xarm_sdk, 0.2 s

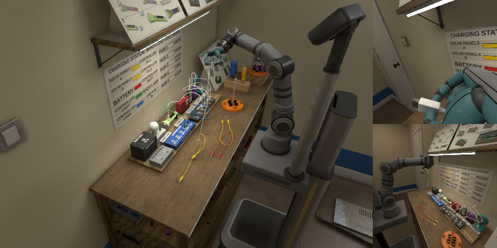R 419 43 498, -36 79 -50, 91 41 0, 1, tips 14 28 91, 16 46 93, 6 38 52. Base. Camera -15 1098 1002, 38 -71 -60, -88 -47 0
arm.set_servo_cartesian([418.8, 43.1, 497.9, -179.7, -60.3, 114.2])
arm.set_gripper_position(11)
arm.move_thumb(14.0, 28.3, 91.1)
arm.move_index(15.6, 45.7, 93.2)
arm.move_middle(5.5, 38.1, 52.5)
base.move(0.0, 0.0, 0.0)

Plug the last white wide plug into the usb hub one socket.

arm.set_servo_cartesian([418.9, 43.2, 497.9, -179.6, -60.2, 114.1])
arm.set_gripper_position(0)
arm.move_thumb(17.0, 52.0, 74.3)
arm.move_index(21.4, 22.6, 71.0)
base.move(0.0, -4.6, 0.0)
